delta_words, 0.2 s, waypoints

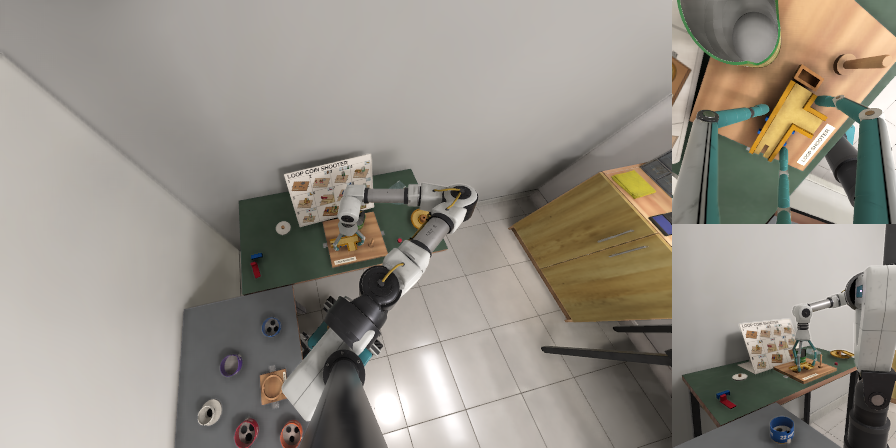R 49 1005 394, 1 100 -1, 23 -1 -97, 89, tips 0 -33 199, 51 30 200, -52 29 200. Base. Head -48 64. Camera 1048, 0 90 43, 100 0 0

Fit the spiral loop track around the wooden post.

R right 0 open 1t500497500i500500500m501499500 B500500500 E501500
